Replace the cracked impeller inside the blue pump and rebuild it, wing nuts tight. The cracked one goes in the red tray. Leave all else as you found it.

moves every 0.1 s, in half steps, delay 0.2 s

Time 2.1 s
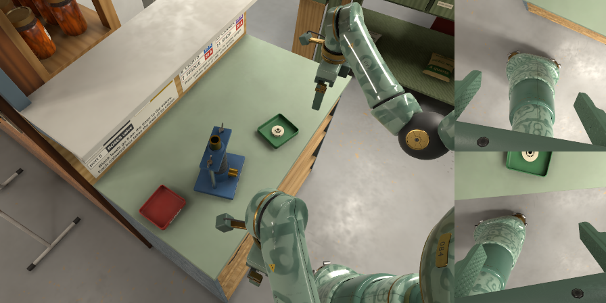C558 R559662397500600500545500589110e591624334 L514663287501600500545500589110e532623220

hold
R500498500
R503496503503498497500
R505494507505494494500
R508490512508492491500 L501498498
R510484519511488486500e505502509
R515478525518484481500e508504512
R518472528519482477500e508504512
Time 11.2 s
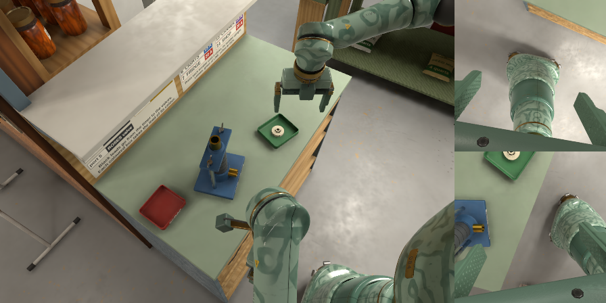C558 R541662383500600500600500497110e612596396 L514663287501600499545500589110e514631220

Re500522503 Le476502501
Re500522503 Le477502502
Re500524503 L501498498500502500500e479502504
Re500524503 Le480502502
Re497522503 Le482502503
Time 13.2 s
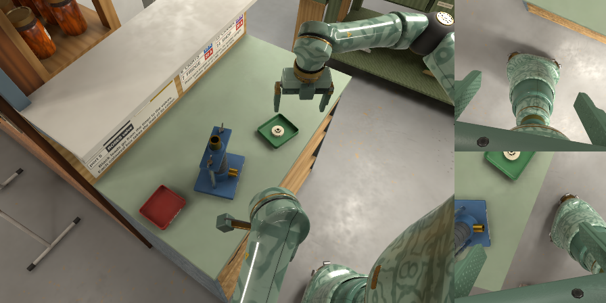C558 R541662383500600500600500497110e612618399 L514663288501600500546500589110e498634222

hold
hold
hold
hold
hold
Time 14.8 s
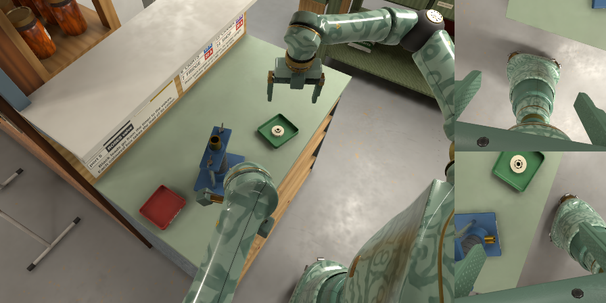C558 R537662392500600500600500491110e608619404 L504663299501600500551500586110e484634235

B528502480
B528503480
B528503480
B527502480
B526502481
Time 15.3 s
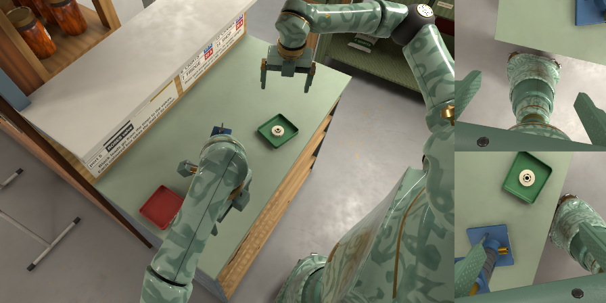C558 R533662404500600500599500483110e605619409 L493663313501600499558500582110e469634250

B524502483
B521502484
B519502486
B516502488
B514502490
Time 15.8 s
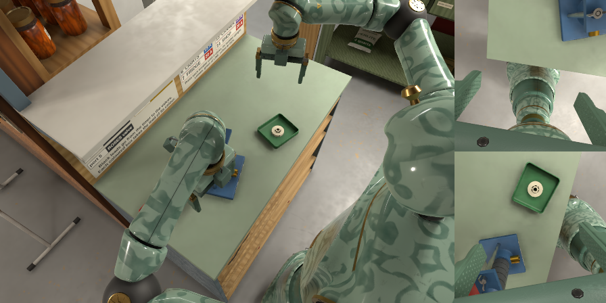C558 R531662414500600500597500477110e603619415 L484663326501600499563500578110e456634264

B510501492
B507501495
hold
hold
hold
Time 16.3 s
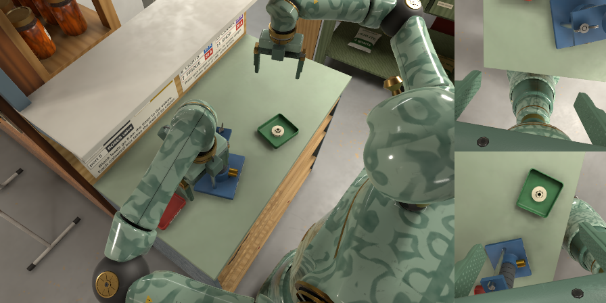C558 R530662418500600500597500474110e602619417 L481663332501600499565500576110e450634272

hold
hold
R495506487500500500460 L497504510500510500460
R488512470500500500460 L496508522500524500460e506502516
R478524449500500500460 L493514541500540500460e509500527
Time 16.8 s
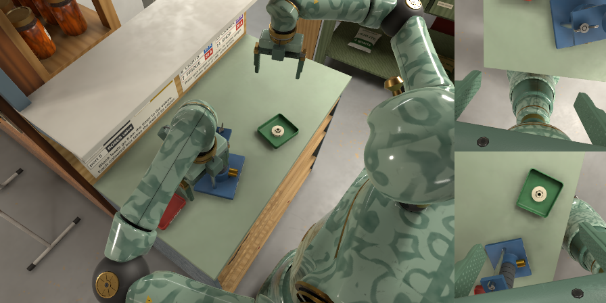C558 R530662418500600500597500474110e602619417 L481663332501600499565500576110e450634272

R471532435500500500460 L489520555500554500460e515502538
R470536430500500500464 L486526571500568500500e519510547
R470532432 L484528579502578501500e525512554
R478526445 L486526575502574501500e528516553
R483516461 L489522564502564501500e525512545
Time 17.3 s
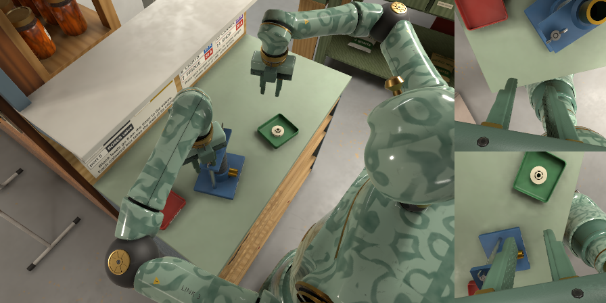C558 R523670404500600501597500474032e595622417 L478668345501600499592499539031e453635280

R493508479 L493518546502546501500
L495510529502530501500
L498504514502516501500
hold
hold
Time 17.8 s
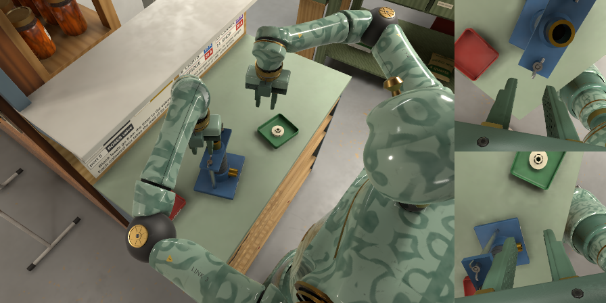C558 R520673397500600500597500474032e589625417 L476673357501600499600499498031e459639291

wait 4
L501498498
hold
hold
hold
L508514502
L514530502500498500500
L516552503500496500500
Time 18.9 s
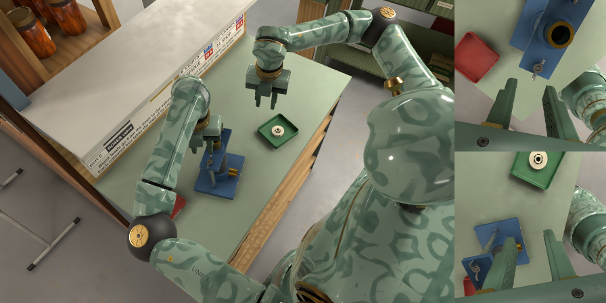C558 R520673397500600500597500474032e590625417 L476673358500600500600499495031e459639291

L515564505
L510562503500498500500
L504552500e511548496
L501540498
L501528498
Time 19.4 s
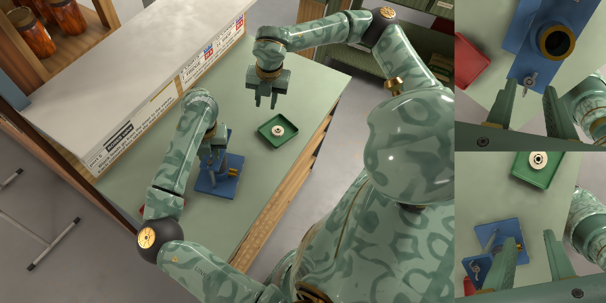C558 R520673397500600500597500474032e590625417 L479686359500600499600500497031e461648292

L500514500
L500504500
hold
hold
L501500498500500500469
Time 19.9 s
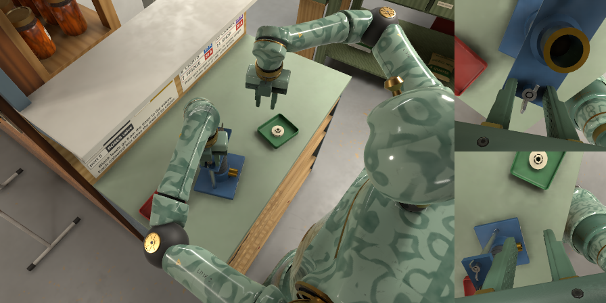C558 R520673397500600500597500474032e590625417 L479692359500600500600500497031e462654291

hold
hold
hold
L503500499500486500500
L503500499500460500500
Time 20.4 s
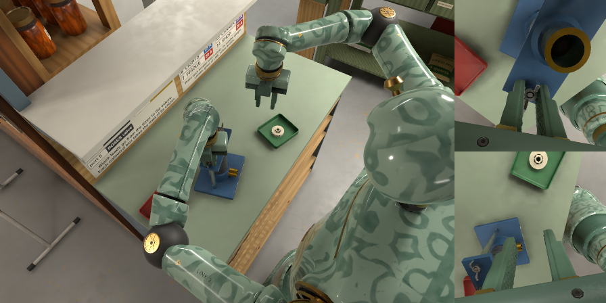C558 R520673397500600500597500474032e590625417 L479692359500600500600500497014e462654291

L503500499500436500500
L503500499500420500500e493482497
L503500499500412500500
L503500499500412500500
L504500497500430500500
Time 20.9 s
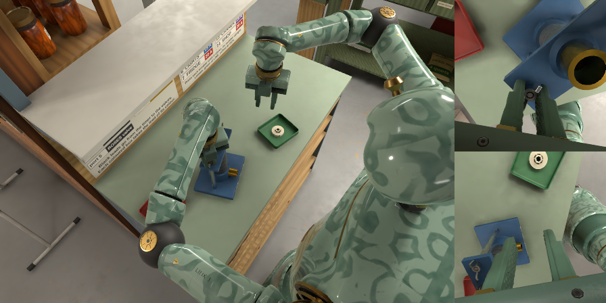C558 R520673397500600500597500474032e590625417 L478692359500600500590500543014e461651291

L505500498500464500500
hold
hold
L503498499500500500500
hold
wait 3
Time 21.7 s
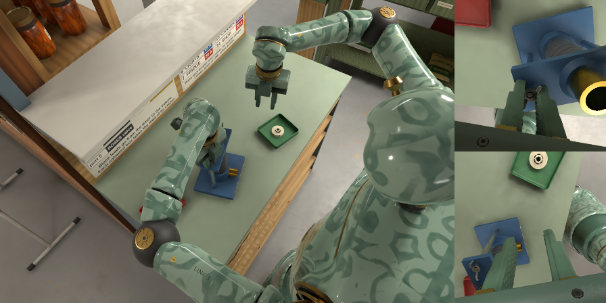C558 R520673397500600500597500474032e590625417 L478692359500600500566500575014e460646290

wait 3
L501498498500500500526
hold
hold
L500500500
L500500500
L500492500
L497482501
L479482503
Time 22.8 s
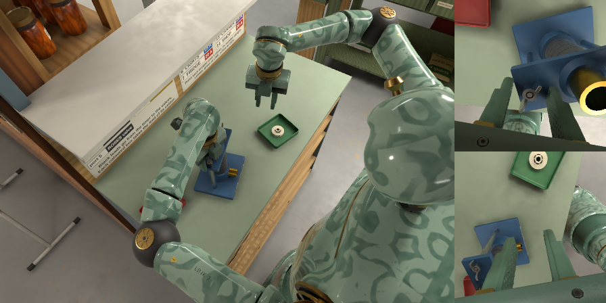C558 R520673397500600500597500474032e590625417 L478692359500600500566500575040e460647290

L454490504
L448498484
L464500456
L498500439
L538500440e480502459
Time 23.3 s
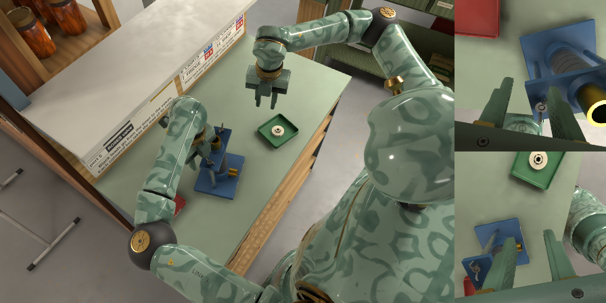C558 R520673397500600500597500474032e590625417 L471689359500600500566500575040e458645288

L560498473e496500494
L562498514e516498532
L532498549
L495498562
L458498546
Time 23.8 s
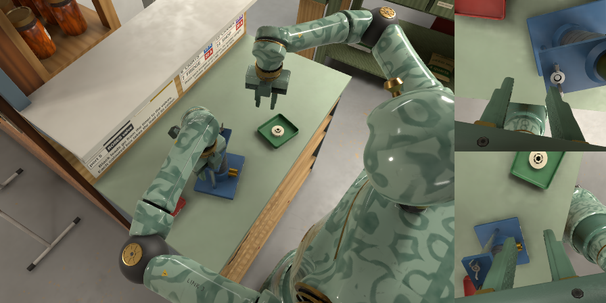C558 R520673397500600500597500474032e590625417 L479689352500600500566500575039e455645283

L438498514
L450500474
L480498441
L521498439
L555498455e489502477
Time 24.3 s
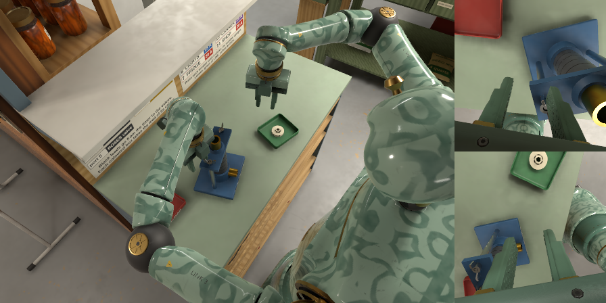C558 R520673397500600500597500474032e590625417 L470689358501600500566500575040e457644287

L563498495
L547500536
L510498558
L469498559
L444498528
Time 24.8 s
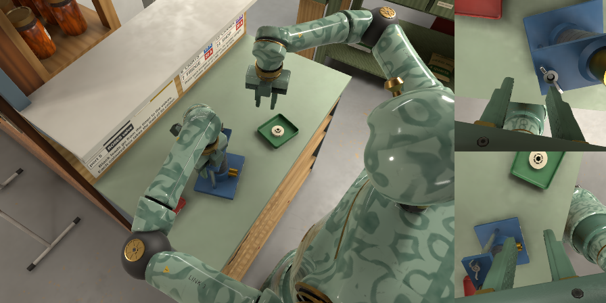C558 R520673397500600500597500474032e590625417 L479689352500600500566500575039e456644285

L439498488
L464498454
L504498436e473510445
L540500448e483506465
L563500479
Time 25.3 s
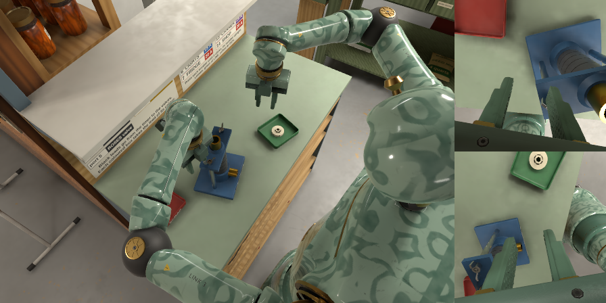C558 R520673397500600500597500474032e590625417 L470689354500600500566500575040e456644285

L555498520
L528498553
L487498558
L450498544
L438498508
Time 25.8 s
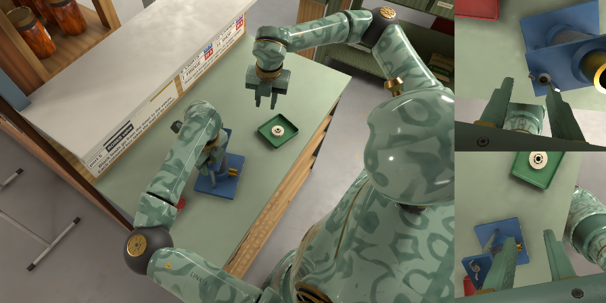C558 R520673397500600500597500474032e590625417 L479689356500600500566500575040e457644287

L452498466e480512459
L487498440
L526498437
L555500464
L564498504
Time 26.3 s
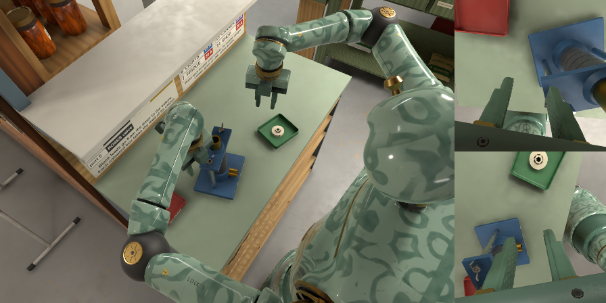C558 R520673397500600500597500474032e590625417 L470689352500600500566500575040e456645284

L540498542
L504498562
L468498551
L449498522
L469500500e498510495
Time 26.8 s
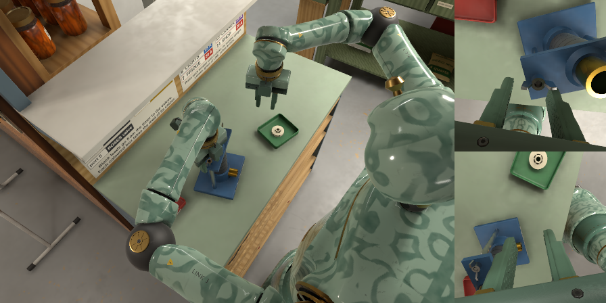C558 R520673397500600500597500474032e590625417 L478688358500600499566500575040e458643288

L512500499
L539506501
L536514500
L519514498
hold
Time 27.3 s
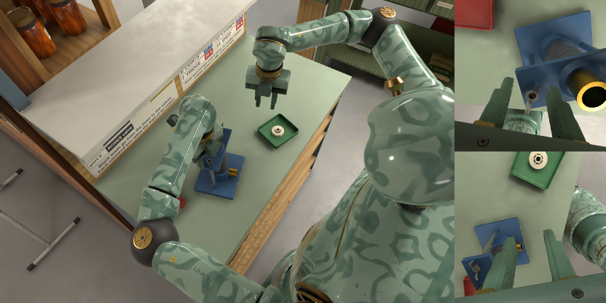C558 R520673397500600500597500474032e590625417 L477689359500600500566500575040e459644290

L501500498
hold
L501500498500500500460
hold
hold
